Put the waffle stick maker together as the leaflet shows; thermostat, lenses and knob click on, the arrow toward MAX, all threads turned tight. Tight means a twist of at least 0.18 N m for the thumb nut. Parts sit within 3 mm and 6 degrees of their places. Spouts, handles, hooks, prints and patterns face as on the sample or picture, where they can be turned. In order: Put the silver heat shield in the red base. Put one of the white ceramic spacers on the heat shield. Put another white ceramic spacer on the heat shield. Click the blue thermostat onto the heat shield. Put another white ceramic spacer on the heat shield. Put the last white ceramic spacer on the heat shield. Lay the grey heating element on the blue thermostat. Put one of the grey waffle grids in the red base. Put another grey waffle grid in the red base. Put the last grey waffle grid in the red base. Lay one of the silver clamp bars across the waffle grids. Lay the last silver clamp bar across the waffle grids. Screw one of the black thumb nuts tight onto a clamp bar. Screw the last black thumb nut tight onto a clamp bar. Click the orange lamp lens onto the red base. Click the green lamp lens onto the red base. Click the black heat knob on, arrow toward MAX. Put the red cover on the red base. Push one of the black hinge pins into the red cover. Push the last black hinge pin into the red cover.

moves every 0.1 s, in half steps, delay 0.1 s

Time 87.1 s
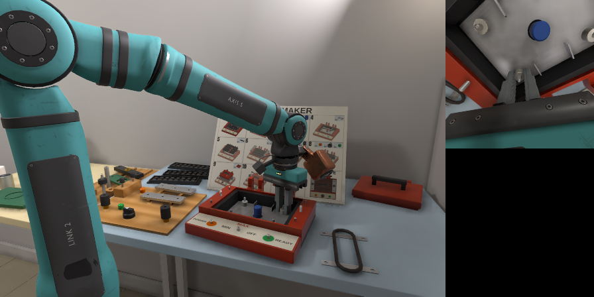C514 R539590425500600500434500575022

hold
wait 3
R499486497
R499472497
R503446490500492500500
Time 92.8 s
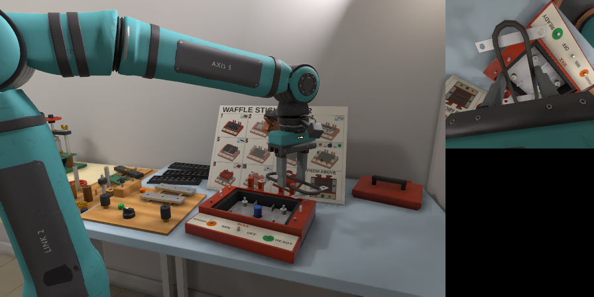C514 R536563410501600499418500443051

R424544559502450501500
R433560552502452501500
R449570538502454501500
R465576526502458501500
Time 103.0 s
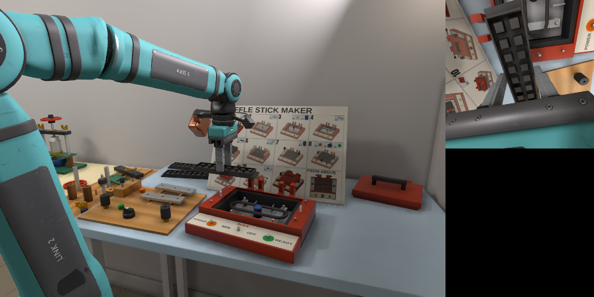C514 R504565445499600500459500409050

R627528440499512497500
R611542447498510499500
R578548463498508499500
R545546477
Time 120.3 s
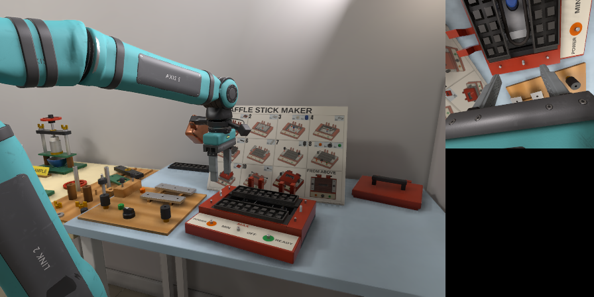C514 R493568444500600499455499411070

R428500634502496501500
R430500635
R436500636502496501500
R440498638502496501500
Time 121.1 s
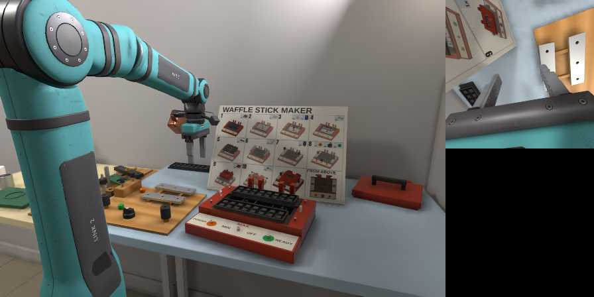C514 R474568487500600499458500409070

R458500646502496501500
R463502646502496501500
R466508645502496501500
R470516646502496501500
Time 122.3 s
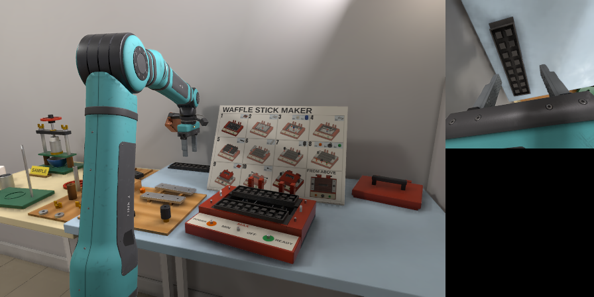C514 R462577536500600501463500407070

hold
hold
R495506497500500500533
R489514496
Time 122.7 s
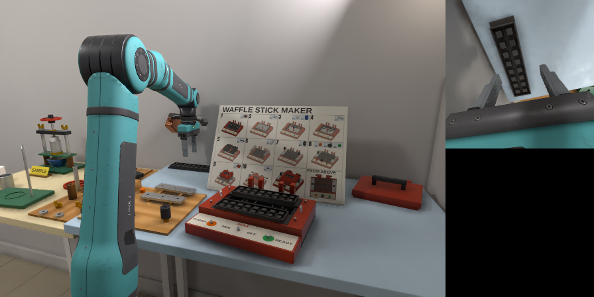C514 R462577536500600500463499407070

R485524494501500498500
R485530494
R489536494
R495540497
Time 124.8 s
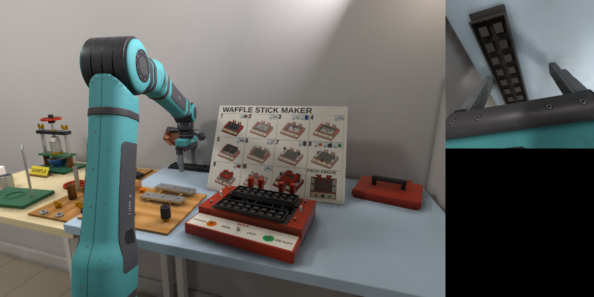C514 R460591535500600500463500407080

R499498497500500500460
R499498497500500500466
hold
hold
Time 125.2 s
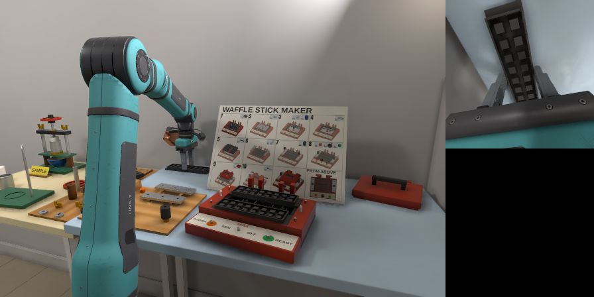C514 R460591535500600500463500407050

hold
R500486500
R499468497
R499436493
R500406484
R499384465502502501500
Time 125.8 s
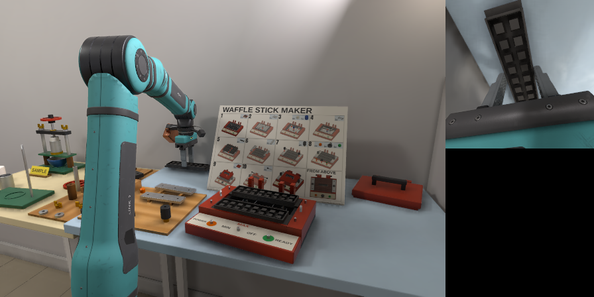C514 R459584534500600500463500407050

R498376446
R495384417500504500500
R496402395
R498428375498504499500
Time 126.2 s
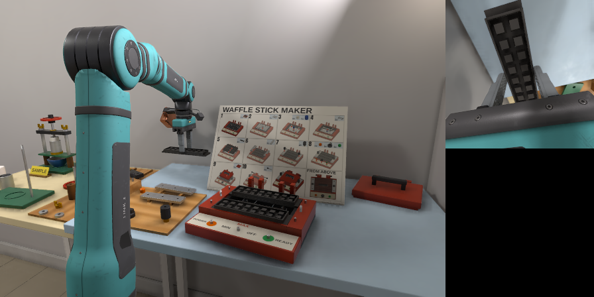C514 R459566524500600500461500408050

R500448363
R503468358500504500500
R506482353
R513490352500504500500
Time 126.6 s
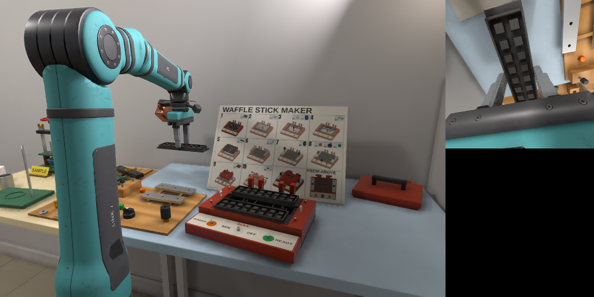C514 R459560502500600500460500409050

R520494351
R532496355500504500500
R540498357
R551498361498504499500
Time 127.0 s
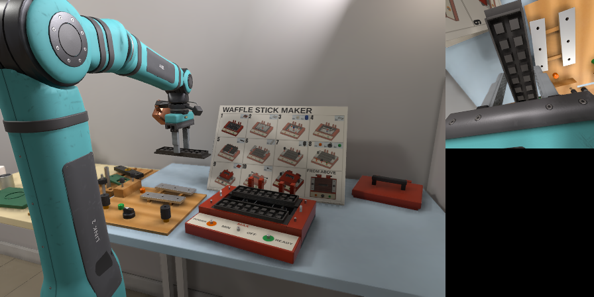C514 R464560479500600501458501409050

R560496366
R572496373498504499500
R583496379
R593496385500504500500
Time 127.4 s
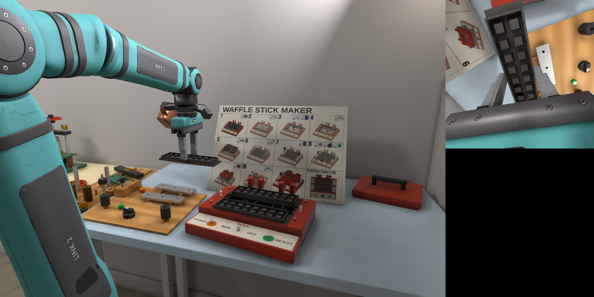C514 R474560458500600500456500410050

R601496391
R608496400498504499500
R614498405
R618502410498504499500
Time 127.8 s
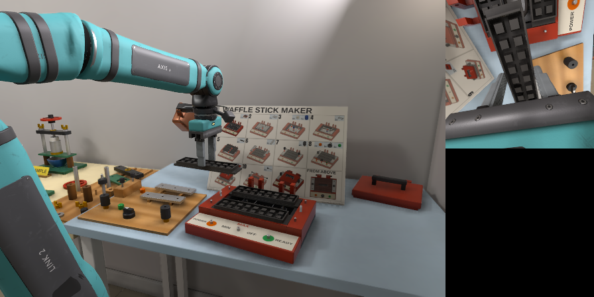C514 R491560442499600500455500411050

R622508414
R625518418499504497500
R621532425
R605550434499504497500
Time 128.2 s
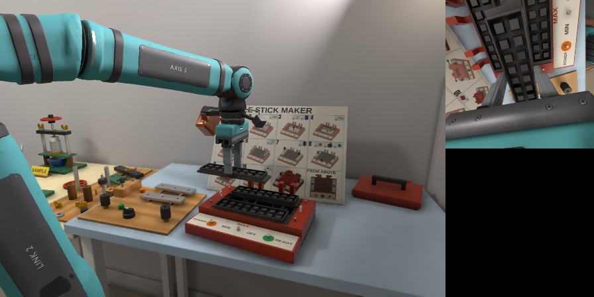C514 R510563429499600501453500412050

R585564449
R555564466
R530552482
R513532493
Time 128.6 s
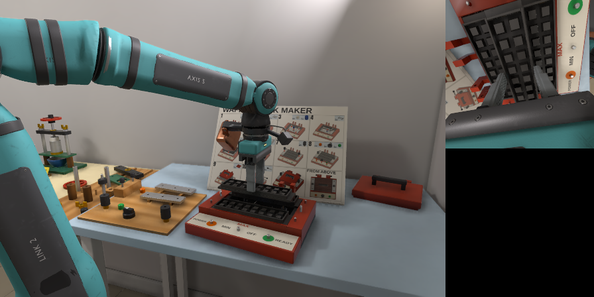C514 R520573422500600500452500412050

hold
hold
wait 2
R498498499
R498504499
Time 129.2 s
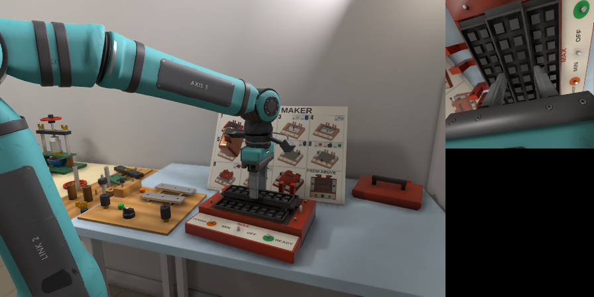C514 R521575422500600500452500412050

R498508499
R499512497
R499512497
R499512497
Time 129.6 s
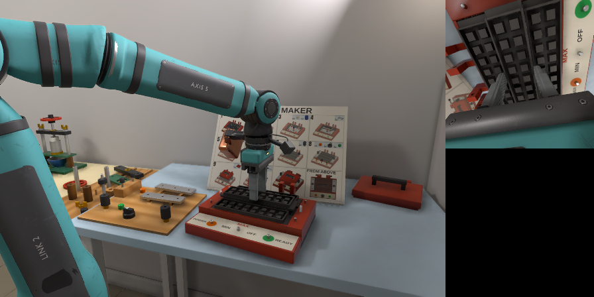C514 R521577422500600500452500412050

R498510499
R498510499
hold
hold
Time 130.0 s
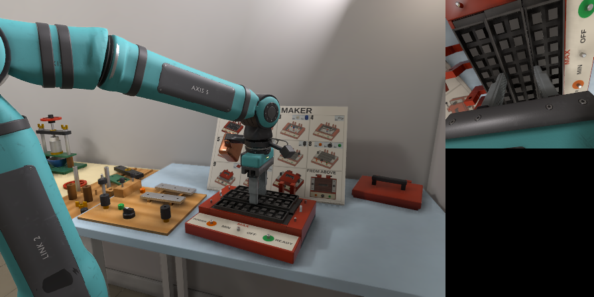C514 R521579422500600500452500412050

hold
R499498497500500500510
R499498497500500500507
hold
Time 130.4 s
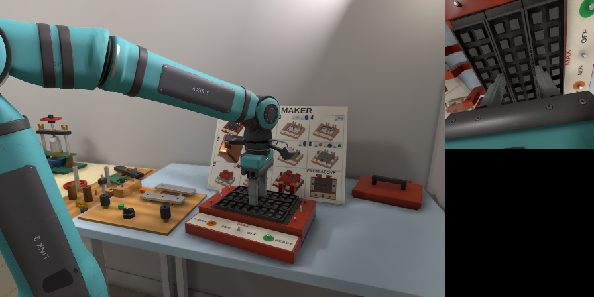C514 R521579422500600500452500412060

hold
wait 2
R497488501
R494478503
R474470518
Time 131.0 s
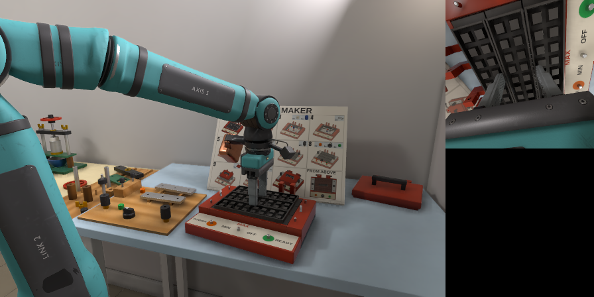C514 R521578422500600500452500412057

R454470534
R426474555500498500500
R405480569
R393488578500496500500
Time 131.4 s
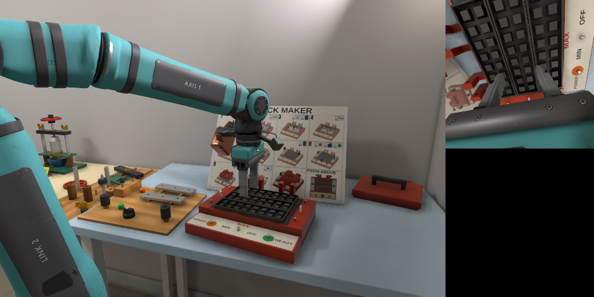C514 R511574430500600500453500412057

R387492581
R386496583502496501500
R386496583
R386498583
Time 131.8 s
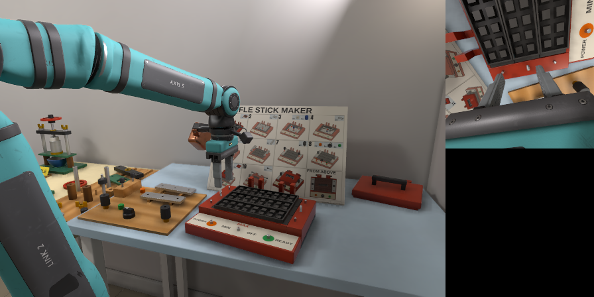C514 R494574443501600499454500411057

R386498583501498503500
R386502583501496503500
R386506583
R387514581
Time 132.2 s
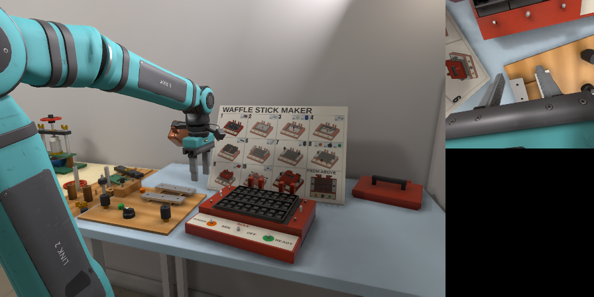C514 R476574456501600499455500410057

R390526579502498501500
R404542571502498501500
R422556555502496501500
R448558536
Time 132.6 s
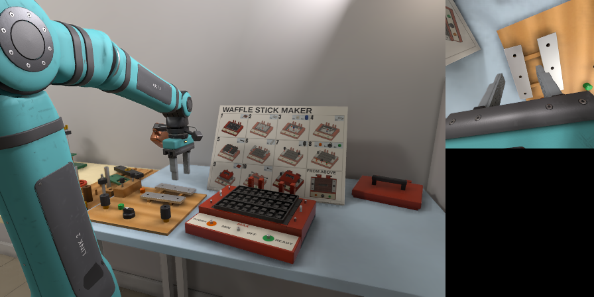C514 R460579468501600499457500410057

R472548517
R490530506
hold
hold
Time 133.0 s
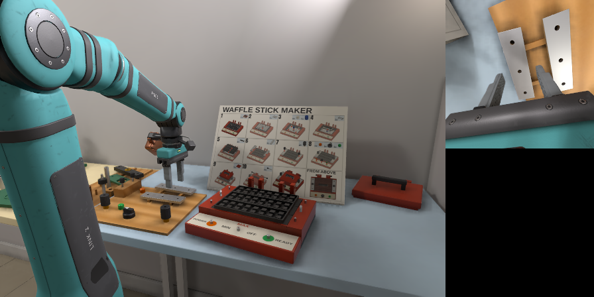C514 R457586470500600500457500410057

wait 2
R498504499
R498510499
R498516499
R498518499
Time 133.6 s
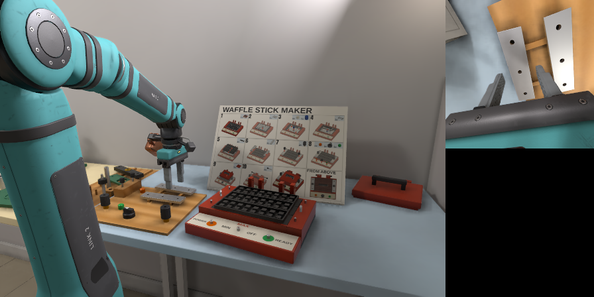C514 R457587471500600500457500410057

hold
hold
hold
R499498497502500501460
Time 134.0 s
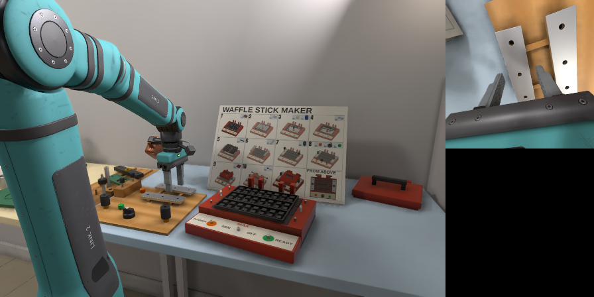C514 R456589471500600500457500410057

R499498497502500501460
R501498498500500500460
R501498498500500500476
hold
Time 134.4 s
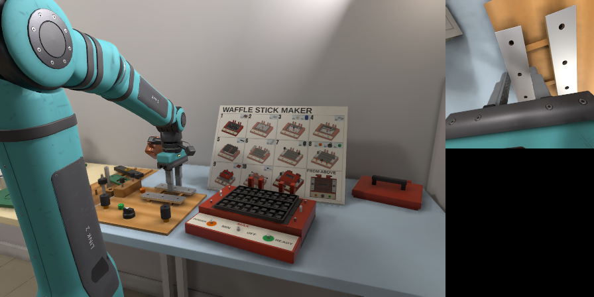C514 R456589471500600500457500410036

hold
R499490497500502500500
R501482498500506500500
R507472492500516500500
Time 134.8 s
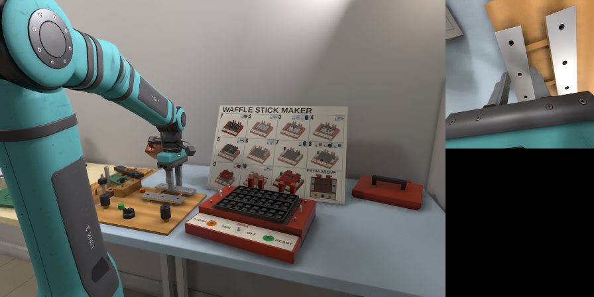C514 R456588471500600500457500410036

R515468485500528500500
R525466475500538500500
R533468468500544500500
R538472464500546500500
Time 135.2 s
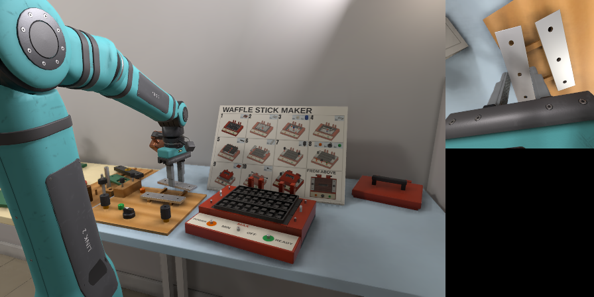C514 R460584468500600500441500419036

R541476463500548500500
R542478461500548500500
R542480461501550498500
R542482461499548497500
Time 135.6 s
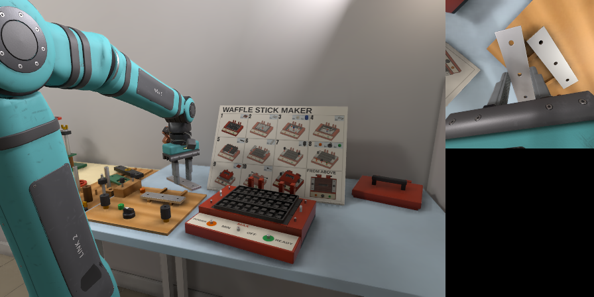C514 R466580462499600500422500438036

R542482461499548497500
R542482461498548499500
R543484460500550500500
R543484460500550500500
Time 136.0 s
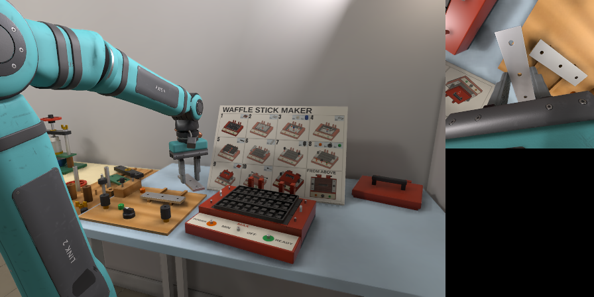C514 R473578456500600500408500461036

R543484460500548500500
R543484460500548500500
R543486460499548497500
R542486461499548497500
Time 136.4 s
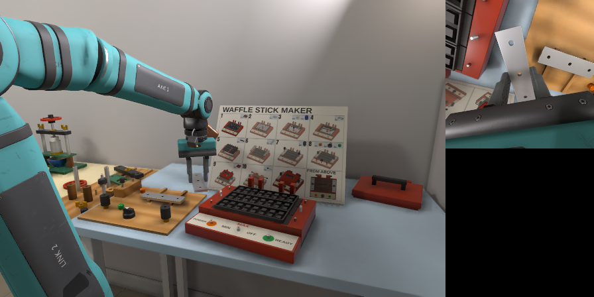C514 R480576450499600500401499487036

R542486461499548497500
R545486461500548500500
R543488460500550500500
R543490460500550500500
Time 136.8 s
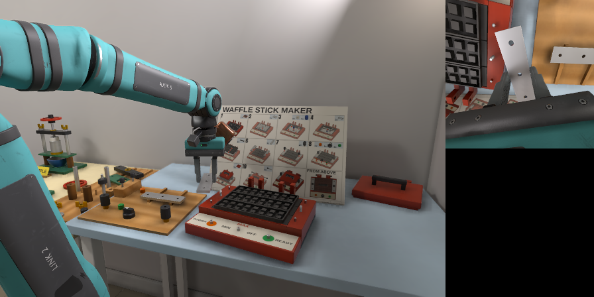C514 R487574444500600500401500514036

R543490460500548500500
R542494461498544499500
R537498466498540499500
R525506475499530497500
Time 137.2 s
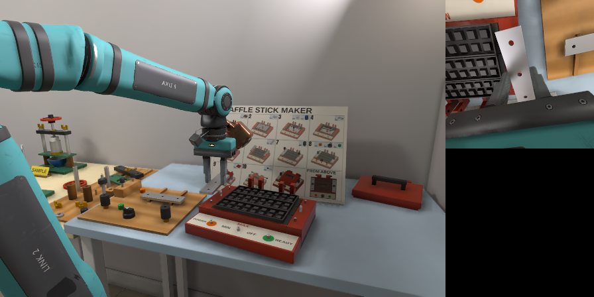C514 R494573438500600500408500539036

R515512485501520498500
R507510492
R502504496500506500500
R501500498
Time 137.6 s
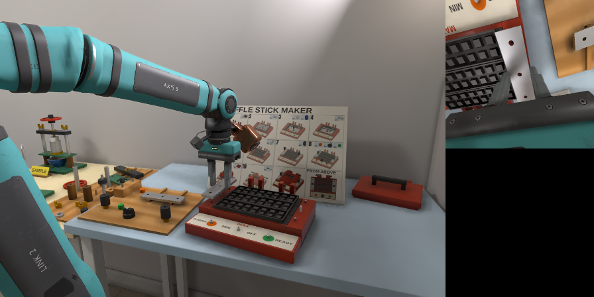C514 R496575436500600500412500547036

hold
hold
hold
R499502497
R501506498
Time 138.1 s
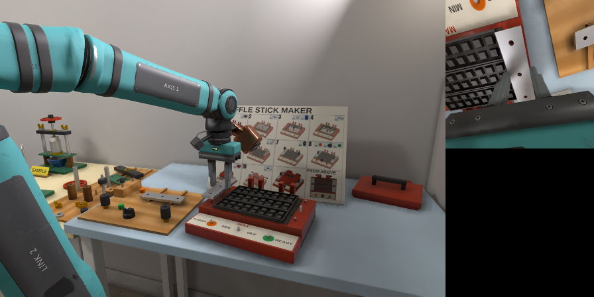C514 R496575436500600500412500548036

R500510500
R500512500
R498514499
R499514497
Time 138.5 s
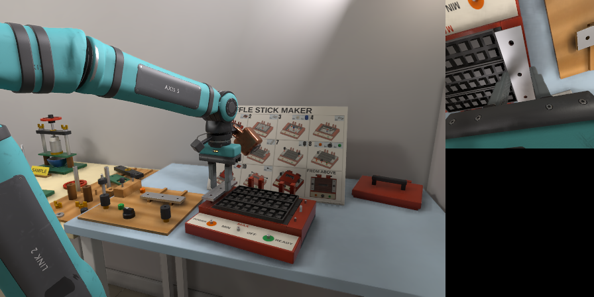C514 R496577436500600500412500548036

R499514497
hold
hold
hold
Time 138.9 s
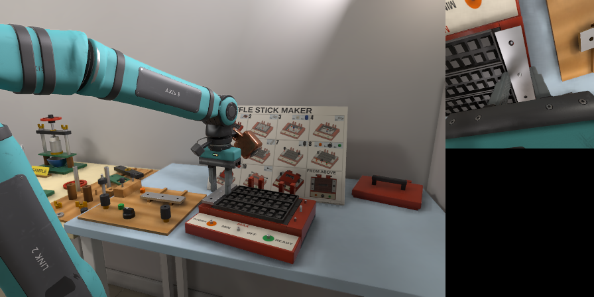C514 R496579436500600500412500548036

hold
R498498499500500500510
R498498499500500500508
hold
hold
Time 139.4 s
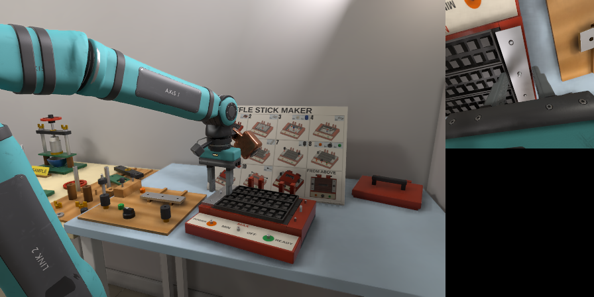C514 R496579436500600500412500548044

R501498498
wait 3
R498490499500502500500
R496480500500506500500
R482474504500518500500
R467474509500530500500
